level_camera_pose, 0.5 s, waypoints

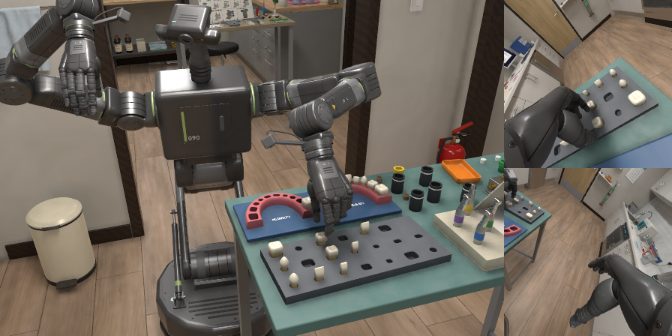R -374 330 972, 0 100 0, 15 0 -99, 96, tips 15 -12 123, 21 106 124, 4 106 125, -13 107 122, -28 104 102. L 127 547 766, 0 100 0, -30 0 96, 23, tips 15 -20 125, 15 -74 126, 6 -43 74, -10 -40 66, -21 -39 59. Base. Camera 617, -2 47 88, 100 4 0
R407583493500600500515500401096t500500500i500500500m500500500r500500500l500500500 L532637442500600500470500596023t500500500i500500500m500500500r500500500l500500500 B500500500

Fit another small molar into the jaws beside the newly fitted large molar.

L532644442500600500470500595010t500491500i500512500l500500499
